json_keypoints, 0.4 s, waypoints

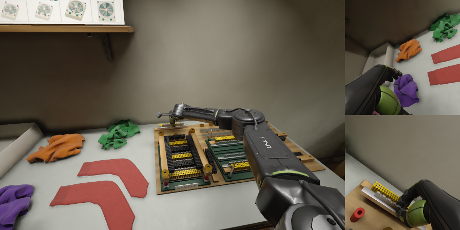R 687 -381 86, 16 -7 -98, 91 -37 18, 0, tips 15 39 124, 23 53 125, 7 53 124, -10 40 60, -21 39 54. L 473 290 263, 0 0 -100, -100 0 0, 96, tips 15 12 123, 21 -106 124, 4 -106 125, -13 -107 122, -28 -104 102. Base. Camera 102 -44 590, 73 -42 -54, -50 -87 0
{"right": {"points": [667.3, -373.3, 204.6, 677.7, -377.8, 84.7, 696.0, -385.1, 88.2], "thumb": [15.3, 39.3, 123.6], "index": [23.1, 53.4, 125.1], "middle": [6.7, 53.5, 124.5], "ring": [-9.6, 39.9, 60.2], "little": [-20.8, 39.5, 54.2]}, "left": {"points": [473.5, 290.4, 382.6, 415.2, 290.2, 262.7, 531.2, 290.4, 262.4], "thumb": [15.1, 12.0, 123.1], "index": [21.1, -105.7, 124.2], "middle": [4.0, -106.2, 125.3], "ring": [-12.5, -106.9, 121.5], "little": [-28.1, -104.4, 102.2]}, "base": [0.0, 0.0, 0.000]}

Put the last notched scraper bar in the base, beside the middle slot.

{"right": {"points": [598.2, -414.7, 254.7, 607.9, -418.5, 134.7, 626.8, -426.1, 138.2], "thumb": [17.1, 53.7, 117.8], "index": [21.6, 45.8, 122.2], "middle": [5.5, 46.9, 122.0], "ring": [-9.6, 40.4, 57.6], "little": [-21.1, 40.6, 51.1]}, "left": {"points": [472.5, 290.0, 382.1, 414.3, 289.8, 262.2, 530.3, 290.0, 262.0]}, "base": [0.1, -0.1, 0.001]}
